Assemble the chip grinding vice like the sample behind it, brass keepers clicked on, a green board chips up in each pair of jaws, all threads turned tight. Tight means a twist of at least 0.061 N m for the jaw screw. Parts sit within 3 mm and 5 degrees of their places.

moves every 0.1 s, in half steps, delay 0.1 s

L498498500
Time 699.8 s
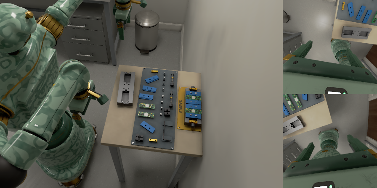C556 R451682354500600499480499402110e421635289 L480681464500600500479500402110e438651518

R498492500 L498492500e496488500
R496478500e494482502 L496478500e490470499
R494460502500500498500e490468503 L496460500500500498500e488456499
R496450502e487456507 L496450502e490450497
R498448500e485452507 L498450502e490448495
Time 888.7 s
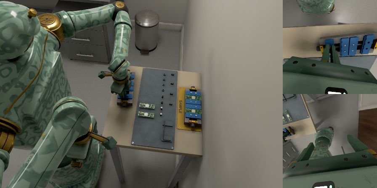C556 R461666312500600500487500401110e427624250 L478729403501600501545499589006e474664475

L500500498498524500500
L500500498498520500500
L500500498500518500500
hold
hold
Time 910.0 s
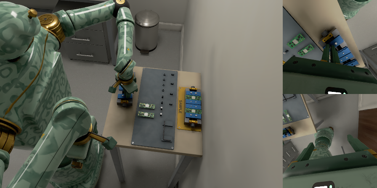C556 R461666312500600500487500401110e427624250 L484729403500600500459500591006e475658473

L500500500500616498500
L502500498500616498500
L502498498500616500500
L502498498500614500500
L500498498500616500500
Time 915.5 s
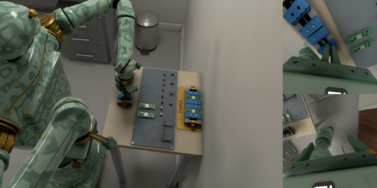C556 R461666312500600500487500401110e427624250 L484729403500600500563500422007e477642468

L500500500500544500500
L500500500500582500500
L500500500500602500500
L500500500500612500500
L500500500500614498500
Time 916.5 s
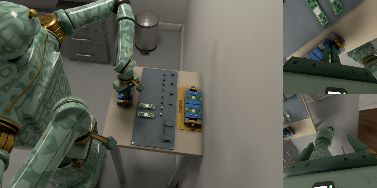C556 R461666312500600500487500401110e427624250 L484729403500600500408500462007e476651471

L500498500500616500500
L498498500500616500500
L498498500500614498500
L500498500500616498500
L500500500500616500500
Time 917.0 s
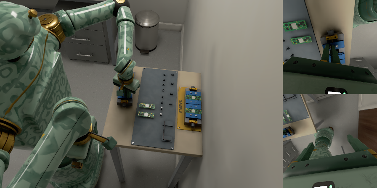C556 R461666312500600500487500401110e427624250 L484729403500600500424500565007e475657473

L500500500500616500500
L500498500500616500500
L498498500500616500500
L498498500500616500500
L500498498500616500500
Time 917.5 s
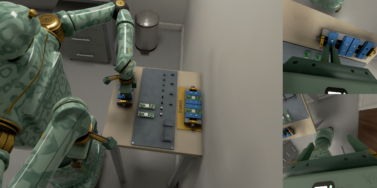C556 R461666312500600500487500401110e427624250 L484729403500600500524500597007e475662474

L500498500500616500500
L500498500500616500500
L500498500500614500500
L500498500500614500500
L500498500500610500500
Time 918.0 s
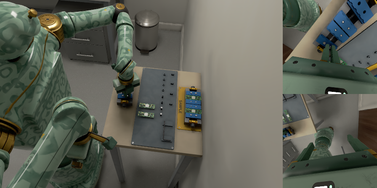C556 R461666312500600500487500401110e427624250 L484729403500600501598500522007e474667474

L500500500500600500500
L500500500500578500500
L500498500500552500510
L500498500500526500505
L498498500500504500500
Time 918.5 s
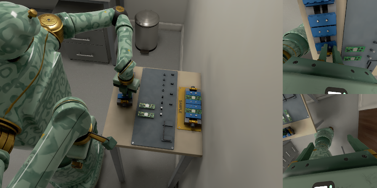C556 R461666312500600500487500401110e427624250 L484729403500600500592500460012e473670474

L498496500500472498500
L498492500500442498500
L498494500498414500500
L500498500498398500500
L500500500500390500500
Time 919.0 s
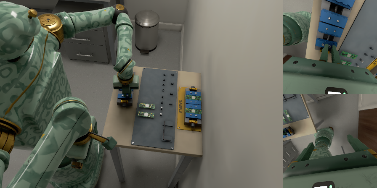C556 R461666312500600500487500401110e427624250 L484728403501600500598499519012e474667474

L500498500500388500500
L498498500500390500500
L498500502500388500500
L500500500498388500500
L500500500498388500500
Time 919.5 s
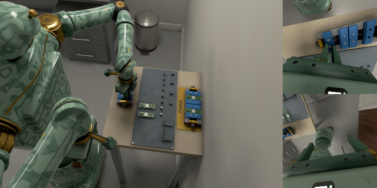C556 R461666312500600500487500401110e427624250 L484728403500600500531500595012e475662474

L498498500500388500500
L498498500500388500500
L500498500500388500500
L500500500500390500500
L498500500500390500500e503478496
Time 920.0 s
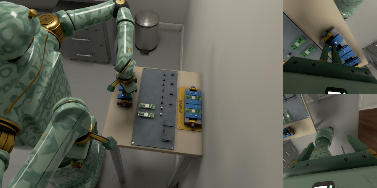C556 R461666312500600500487500401110e427624250 L484728403500600500431500572012e475657473

L498498502500388500500
L500498502500390500500
L500500500500390500500
L500500500500388500500
L498500500500388500500
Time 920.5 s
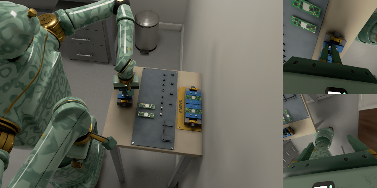C556 R461666312500600500487500401110e427624250 L484728403500600500403500474012e476651472

L498498500498390500500
L498498500498390500500
L500500500500388500500e504474490
L500500500500386500500
L500498500500388500500
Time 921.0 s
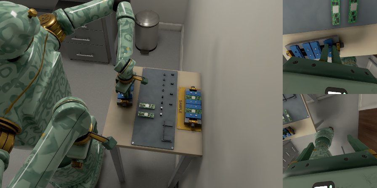C556 R461666312500600500487500401110e427624250 L484728403501600500476501403012e477646469

L498498502498390500500
L498500502498390500500
L498500500500396502500
L500498500500436500500
hold
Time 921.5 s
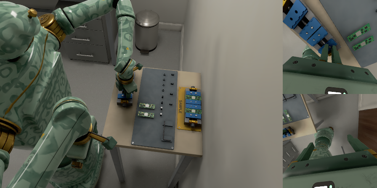C556 R461666312500600500487500401110e427624250 L484728403501600500562500421012e477641467

L500498500500498500500
hold
hold
L498502500500500500500
L498506502
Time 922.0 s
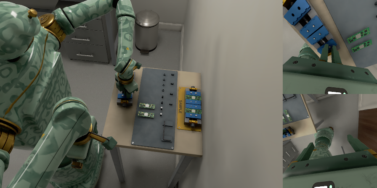C556 R461666312500600500487500401110e427624250 L484728403501600500563500422012e477641467

L498506502
L500502500498500500488
hold
L498500500
hold
L498500500500506500500
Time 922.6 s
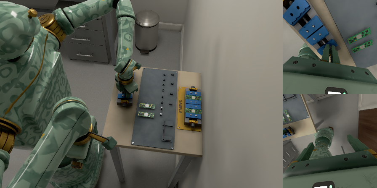C556 R461666312500600500487500401110e427624250 L484729403501600500563499422006e477642468

L498500500502542500500
L500500500502582500500
L500500500500602500500
L500500500500612500500
L500500500500614500500
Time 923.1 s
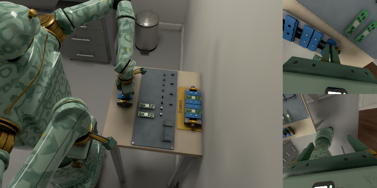C556 R461666312500600500487500401110e427624250 L484729403500600500504500400006e477645469

L500500500500614500500
L500500500500616500500
L500500500502618500500
L500500500502616500500
L500500500500614500500
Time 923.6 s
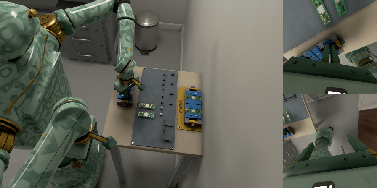C556 R461666312500600500487500401110e427624250 L484729403500600501413500452006e476651471

L500500500500614500500
L500500500500616498500
L500500500500616498500
L500500500500616500500
L500500500500616500500
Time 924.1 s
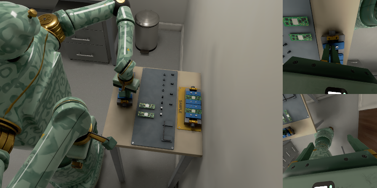C556 R461666312500600500487500401110e427624250 L484729403500600501417500556006e476656472

L500500500500616500500
L500500500500616500500
L500500500500616500500
L500498500500616500500
L500498500500616500500
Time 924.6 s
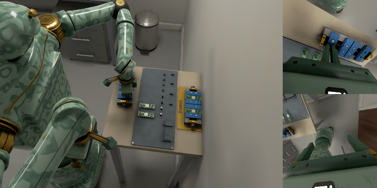C556 R461666312500600500487500401110e427624250 L484729403500600500513499599006e475661474

L498500500500616500500
L498498500500614498500
L500498500500616500500
L500500500500616500500
L500500500500608500500
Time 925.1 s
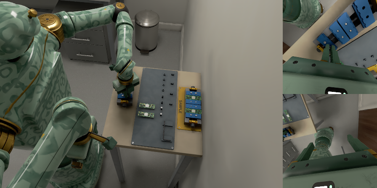C556 R461666312500600500487500401110e427624250 L484729403500600500594500533006e474666474

L500498500500600500500
L500498500500578500500
L500498500500554500510
L500498500500528500506e498510498
hold
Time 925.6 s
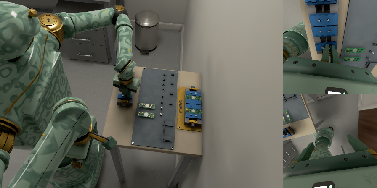C556 R461666312500600500487500401110e427624250 L484729403500600500592500461016e473670475

hold
L498498500500494500500
L498494500500472500500
L498492500500442500500
L498494500500416500500
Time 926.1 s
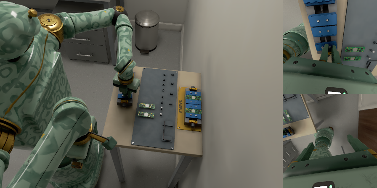C556 R461666312500600500487500401110e427624250 L484728403500600500597500474012e473668475

L500496500500398498500
L500498500500388500500
L500500500498388500500
L498500500498388500500
L498500502500388500500
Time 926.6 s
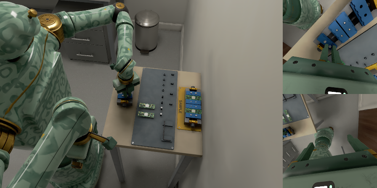C556 R461666312500600500487500401110e427624250 L484728403501600500574500567012e474664474

L500498500500390500500
L500498500500388500500
L500500500500388500500
L498500500500388500500
L498498502500388500500
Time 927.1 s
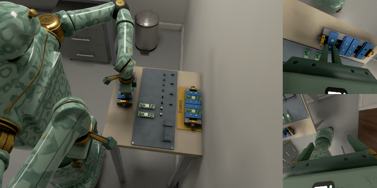C556 R461666312500600500487500401110e427624250 L484728403500600500477500597012e475659473

L498500500500388500500
L500500500500388500500
L500498500500390500500
L500498500500390500500
L500500502500388500500
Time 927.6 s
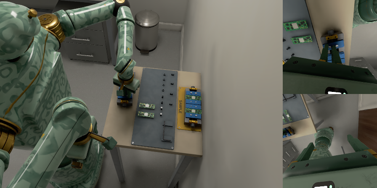C556 R461666312500600500487500401110e427624250 L484728403500600501404500528012e476654472

L498500502500386500500
L498498500500388500500
L498498500500390500500
L498500500498390500500e501476492
L500500500498388500500
